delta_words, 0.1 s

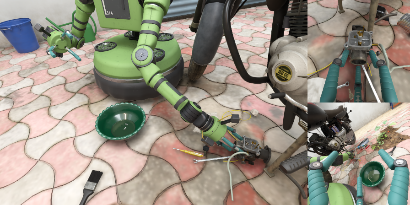R -362 264 649, 64 7 -76, -76 1 -64, 102. L 280 572 381, 76 59 -27, -1 -40 -92, 57. Camera 631, -5 65 76, 100 7 0

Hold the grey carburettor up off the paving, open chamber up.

L right 6 down 5 near 2 tipaway 0
